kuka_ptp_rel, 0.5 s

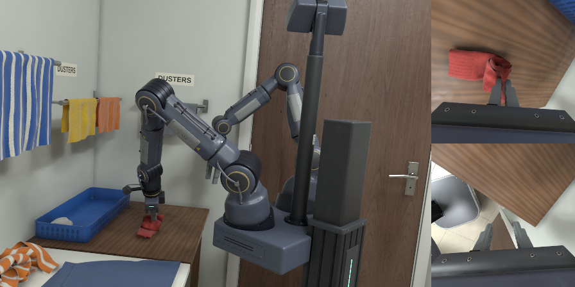R joints -37 31 -4 112 -31 45 -23, 400 -32 193, 17 -3 -99, 96 -20 17, 40. L joints 28 41 16 114 -20 11 49, 467 197 58, 29 -37 -89, 69 -56 45, 6. Torso joints 539. Base. Camera -678 1130 552, 67 -73 -13, -73 -68 8

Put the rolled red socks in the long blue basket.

L: PTP_REL {A1 25.50, A2 6.98, A3 20.95, A4 -0.75, A5 -2.71, A6 5.89, A7 -18.80}
L: GRIP(0.2)
